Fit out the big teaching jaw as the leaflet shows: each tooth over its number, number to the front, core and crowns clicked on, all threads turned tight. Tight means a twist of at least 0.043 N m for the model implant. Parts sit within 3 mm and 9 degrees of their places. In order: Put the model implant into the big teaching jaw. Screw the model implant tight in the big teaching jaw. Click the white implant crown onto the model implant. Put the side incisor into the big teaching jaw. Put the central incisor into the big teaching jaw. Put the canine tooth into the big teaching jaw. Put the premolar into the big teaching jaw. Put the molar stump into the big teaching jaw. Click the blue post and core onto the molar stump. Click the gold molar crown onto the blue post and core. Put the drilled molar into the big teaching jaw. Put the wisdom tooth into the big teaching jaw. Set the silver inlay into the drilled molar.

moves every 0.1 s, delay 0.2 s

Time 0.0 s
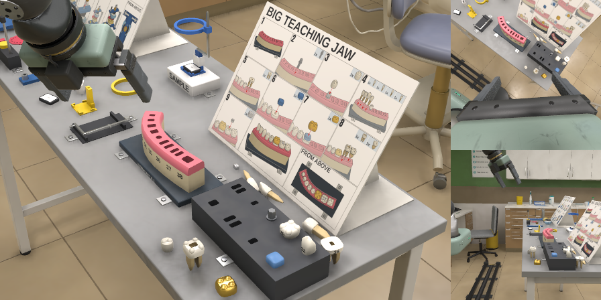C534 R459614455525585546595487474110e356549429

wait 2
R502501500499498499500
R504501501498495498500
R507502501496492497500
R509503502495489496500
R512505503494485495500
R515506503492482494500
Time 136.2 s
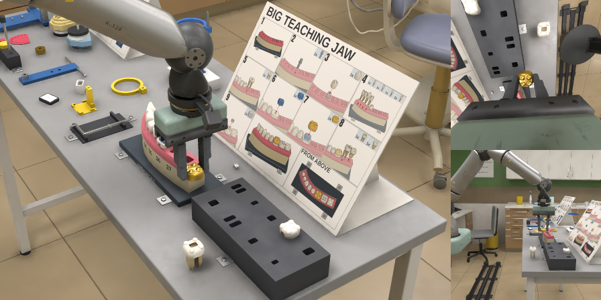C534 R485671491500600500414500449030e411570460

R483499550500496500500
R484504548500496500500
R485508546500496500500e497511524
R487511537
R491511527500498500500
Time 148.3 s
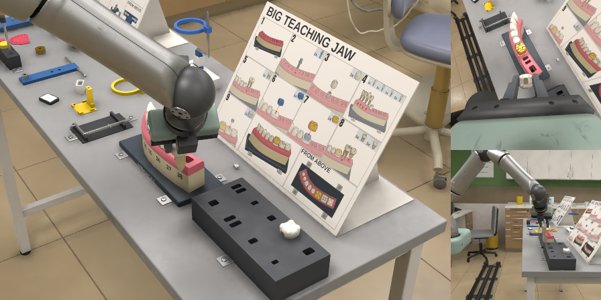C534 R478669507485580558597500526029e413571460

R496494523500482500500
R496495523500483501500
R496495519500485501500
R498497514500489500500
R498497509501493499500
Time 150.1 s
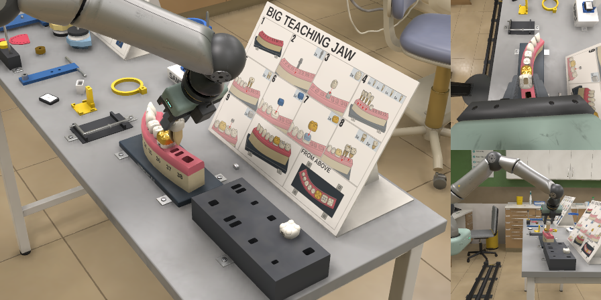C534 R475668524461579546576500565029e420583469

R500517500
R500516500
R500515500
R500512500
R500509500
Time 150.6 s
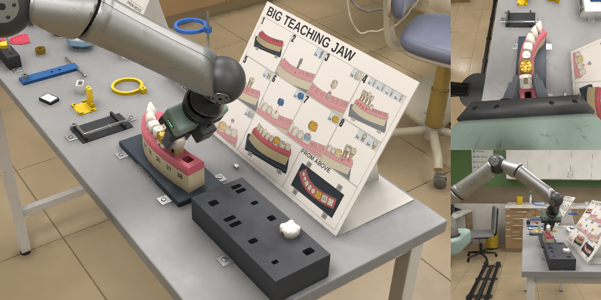C534 R475678523461579546576500565029e423586471

hold
R500501500
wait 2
R500501500500500500510
R500499499
R502494498
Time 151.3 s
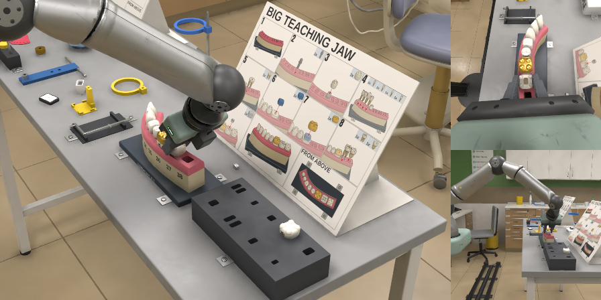C534 R475681523461579546576500565029e424588471

R504487496
R507480492500502499500
R509475489501505498500
R509479489503510497500
R509486490504515495500
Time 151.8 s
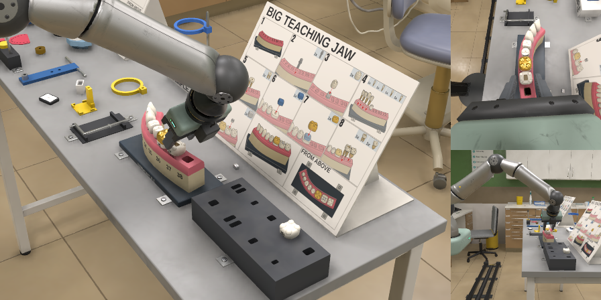C534 R477675521463580547577499563039e423586470

R510490490504517494500
R510490489504517494503
R510491489504518495500
R510492489504518495500
R509494489504518495500
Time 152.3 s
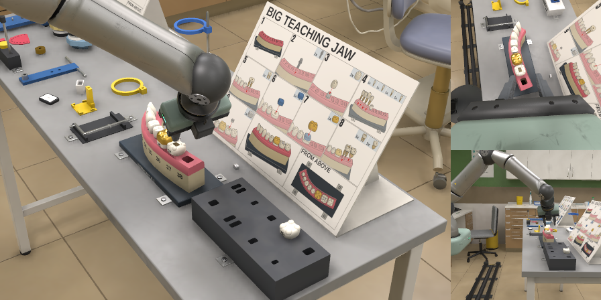C534 R483667515486578561591487538042e416575462

R509496490505518495500
R509496490505517496500
R510496490504517497500
R510497490504518497500
R509497490505518497500
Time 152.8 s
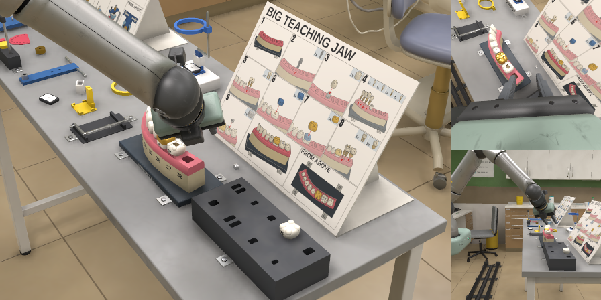C534 R488664509514572568597477504042e409568456

R509498490505518498500
R509499490505518498500
R509499490505518498500
R509498490505518499500
R508499491505518499500
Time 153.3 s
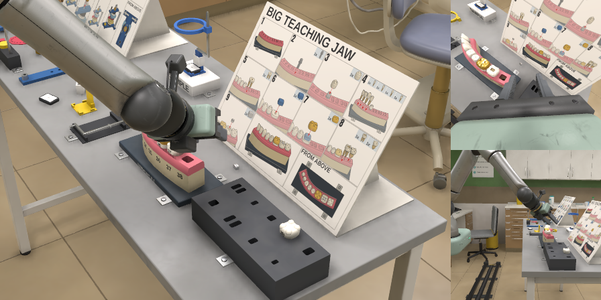C534 R493663504540565565591475469042e405564453

R509500491505518499500
R509500490504518499500
R509499490504518500500
R509499491505519500500
R509501490505519500500e492503524
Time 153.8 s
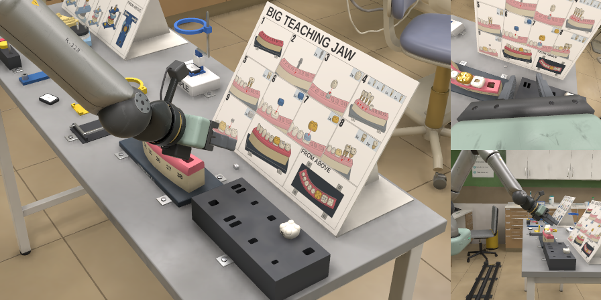C534 R498663499561559552575478438042e402563454

R509502490505518500500e490506531
R509501491505518500500e489508534
R510501490505519500500e488510535
R510500491504519500500e489511533
R509501491504518501500e491511528
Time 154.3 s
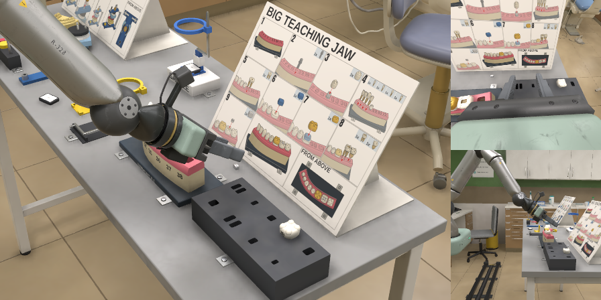C534 R503663493576556534549486414042e397565466

R509502490504518501500e492512526
R509502490504519501500
R509502491504519501500
R509503491504519501500
R510504490504518502500
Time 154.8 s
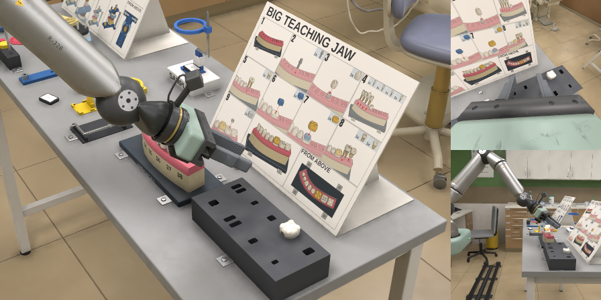C534 R508664488583555511516494402042e392571481

R509504490504518502500
R509504490503519502500
R509504491503518502500
R509505490503518502500
R509505489502519503500
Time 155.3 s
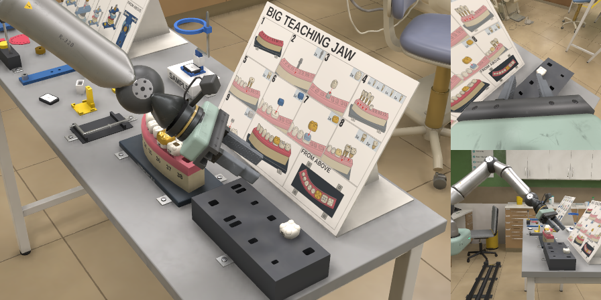C534 R513666483580559486481502402042e390582496

R509506491502519503500
R509508490502518503500
R509509489502518503500
R509509490502518503500e519532509
R510510490501518504500
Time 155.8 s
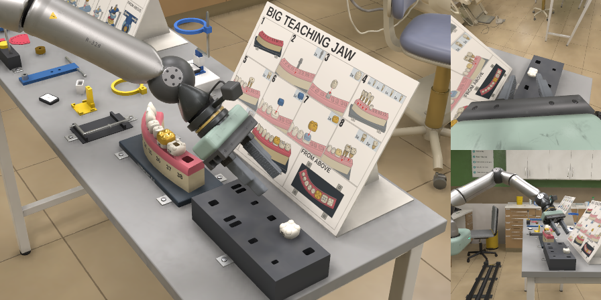C534 R518670477567564463449504414042e394598506

R510511490501518504500
R509510490501518504500
R506509492501514503500
R505507494501510502500
R504504496500507502500
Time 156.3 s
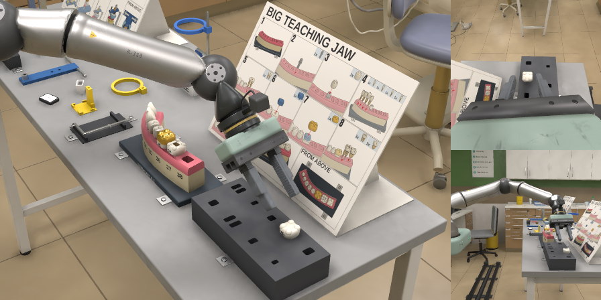C534 R523675472546569445423501437042e407614507

R502503497500504501500
R501502499500502500500
hold
hold
hold
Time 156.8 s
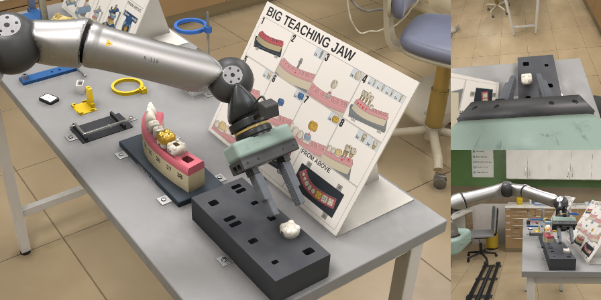C534 R525677471539570441417500444042e413619505

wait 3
R501505497
R502510494
R504515492
R505518492499500500500
R504515494
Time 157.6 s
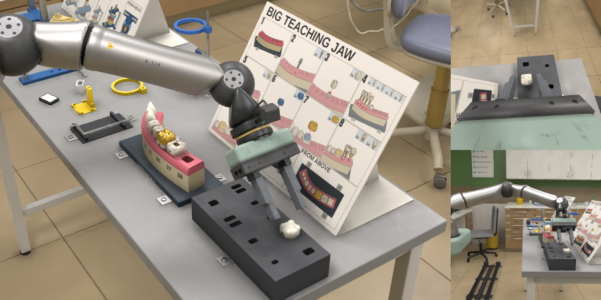C534 R525679469540570441417500444042e413620505

R503509496
R501504498
hold
hold
R500500500500500500474
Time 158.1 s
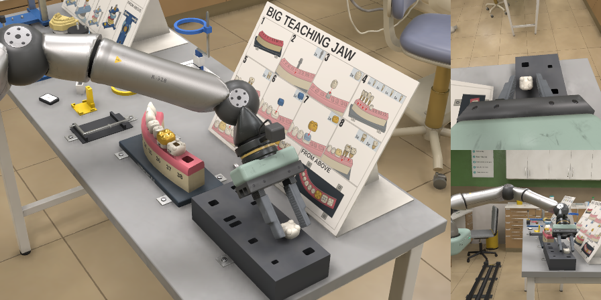C534 R527686467540570440417499444042e416623504

hold
hold
hold
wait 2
R500494499e499500501
R500487499
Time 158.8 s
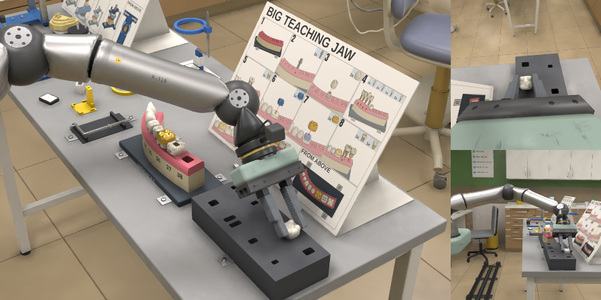C534 R527686467540570440417499444027e416623504

R499480500
R499476501
R495477507501502502500
R489482513501504504500
R479488524501505507500
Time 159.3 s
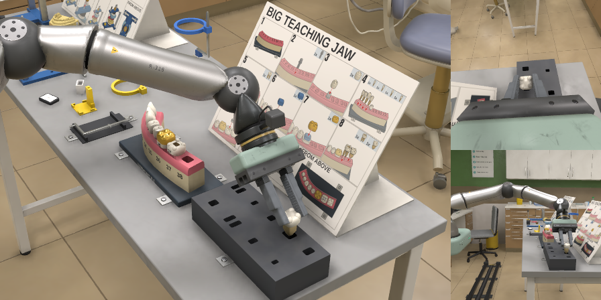C534 R527678467540570440417500444027e415619504

R471492533501505509500e492497506
R467494538500504509500e486500510
R466495539499502508500e483498511
R466495538499499505500e476495514
R467495538499496502500e469493516
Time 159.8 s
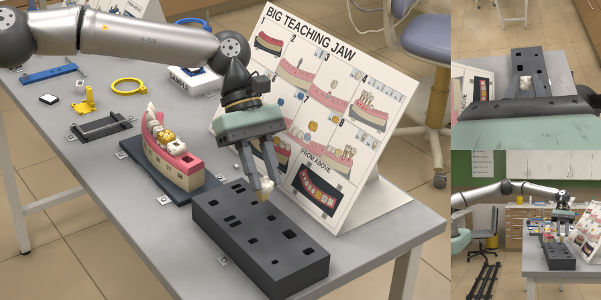C534 R514671480526575439414489451027e410616506

R467495538499493499500e462492518
R467495537499492497500e456492517
R468495535500491494500e451491515
R471495533502490492500e450492513
R477496527502491492500
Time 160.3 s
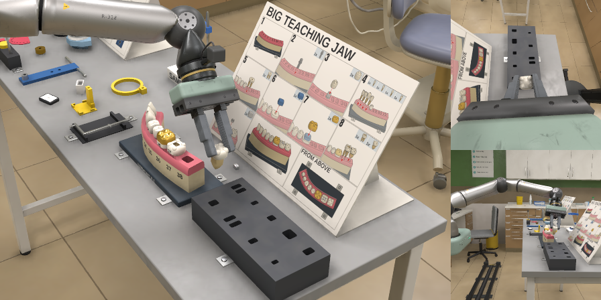C534 R496668501530574440419487443027e391612514

R483497519501493493500
R490498511501496496500
R494498507501497498500
R498500503
R499500501500500499500
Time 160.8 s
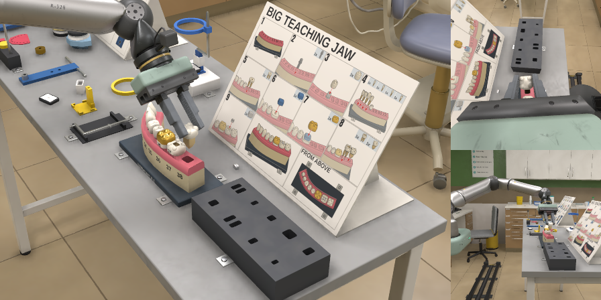C534 R484666513547571448427499432027e371609518

hold
hold
hold
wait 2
R500505500
R499511500501500501500
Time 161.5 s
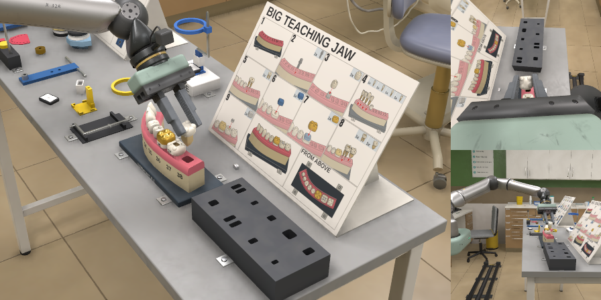C534 R483666514549570448427500431027e369609518

R499516500
R500518500
R500518500
R500515500e499511504
R500514500
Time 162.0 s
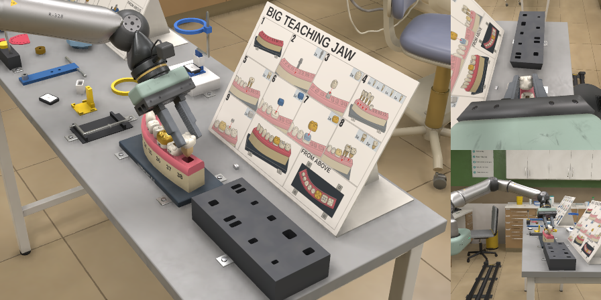C534 R483674514548571449427500431027e370611519

R500514500
R500512500
R500507500
R500503500
hold
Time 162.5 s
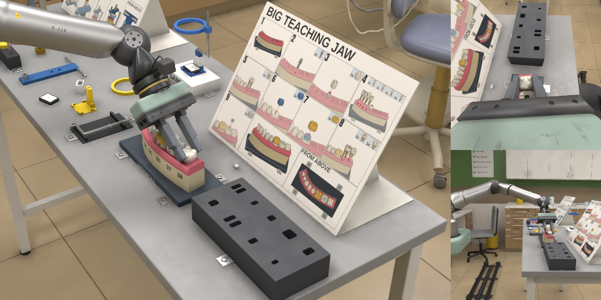C534 R483681514548571449427500431027e371615521

hold
R500502500500499500511
R500501500
hold
hold
R499497502
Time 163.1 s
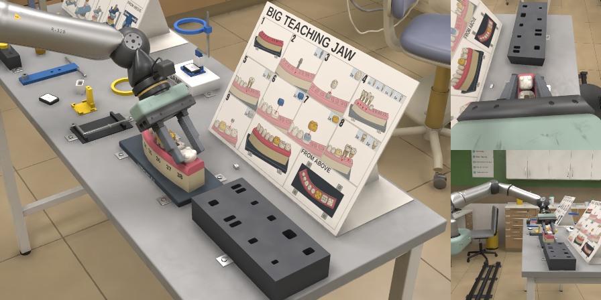C534 R483681514549571449428500431038e370616521

R497492504
R495485506501501501500
R495478508502501502500
R500479508506502504484
R507487505510503507500
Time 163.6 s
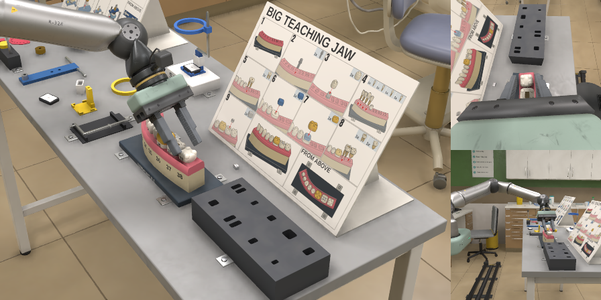C534 R482676516548572450427500431038e370613520

R514497503513503509500e529482486
R515504504514504510500e533487486
R514508506515504510500e534490485
R514509507515504510500
R513509507514504510500
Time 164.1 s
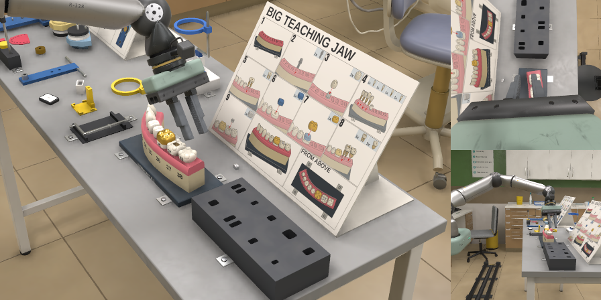C534 R487673519533587464423502436022e381604514

R514510508515504510500
R514511510515504510500
R514511511515504510500
R513511511515504510500
R514511511515504510500
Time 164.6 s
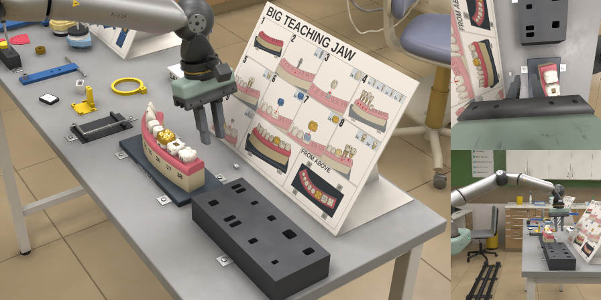C534 R494678524513598487418503443022e400602505

R515513511514503510500
R515516511514503510500
R513516510512503508500
R510514508510503506500
R506511506507502505500
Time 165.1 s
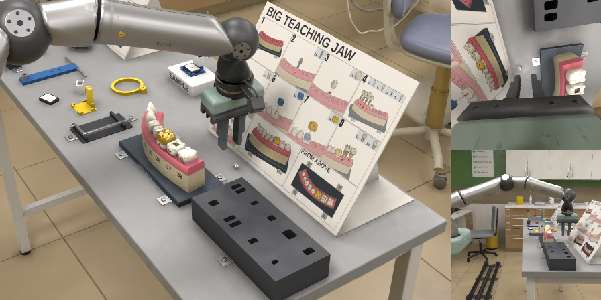C534 R502685530493599513414501449022e420609495

R504508503504501503500
R502505502502501501500
hold
R501500500501500500500
hold
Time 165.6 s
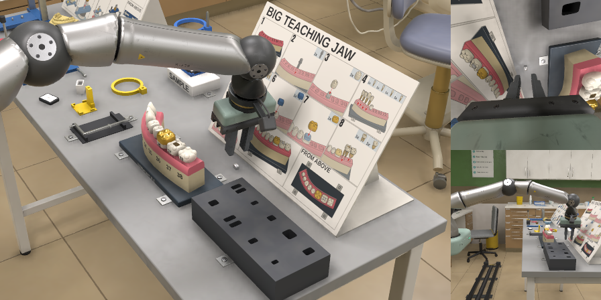C534 R504690533488597522412500452022e428616490

R500500500
hold
hold
hold
R499506501500499500500e500506504
R498513502
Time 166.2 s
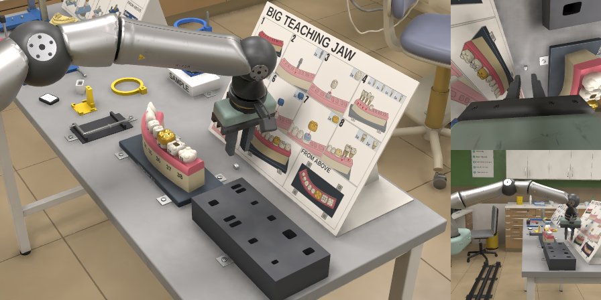C534 R505690533488597523412500452022e428616490

R498518503499499500500
R498520502
R499517502500499501500
R499510502
R500505500
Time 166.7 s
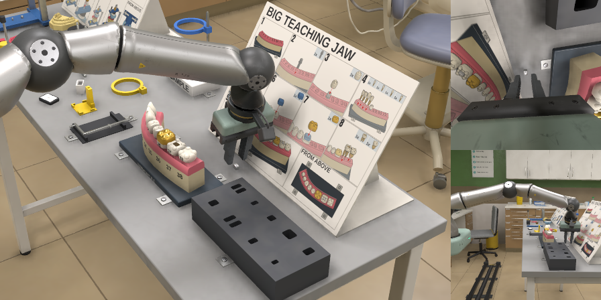C534 R504697534487597522413500450022e428620492

hold
hold
R500499500500500499478
hold
R500500500500500500500
